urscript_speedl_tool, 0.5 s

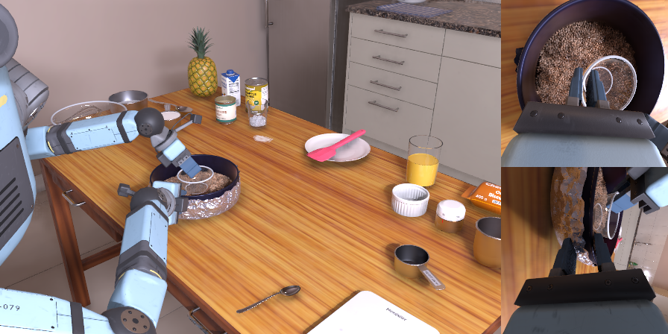R -195 645 1068, 19 47 86, 13 -88 45, 31. L -171 641 1220, 58 82 3, 32 -19 -93, 10. Camera 1461, -1 46 89, 100 2 0

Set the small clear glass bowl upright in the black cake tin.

speedl(in_tool([0.000, -0.001, 0.002, 0.00, 0.01, -0.01]), a=5) # right
rq_move(187) # right
speedl(in_tool([-0.011, -0.004, 0.017, 0.00, 0.00, 0.00]), a=5) # left
rq_move(254) # left
